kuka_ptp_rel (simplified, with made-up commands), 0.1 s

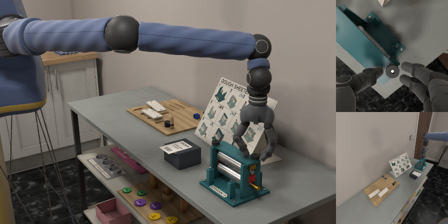R joints 102 53 -120 46 -81 19 114, 836 -812 174, -1 0 -100, 85 -53 -1, 36, tips 0 -30 176, 15 29 178, -15 28 178. Torso joints 749. Base. Camera 195 -2004 812, 26 90 -34, 96 -28 -3

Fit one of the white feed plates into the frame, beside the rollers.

PTP_REL {A1 1.23, A2 0.25, A3 -0.81, A4 0.89, A5 -0.11, A6 0.22, A7 0.17}
GRIP(37.3)
SET_thumb({thumb_x 0.0, thumb_y -2.1, thumb_z 0.0})
SET_index({index_x 0.0, index_y 1.6, index_z 0.0})
SET_middle({middle_x 0.0, middle_y 2.4, middle_z 0.0})
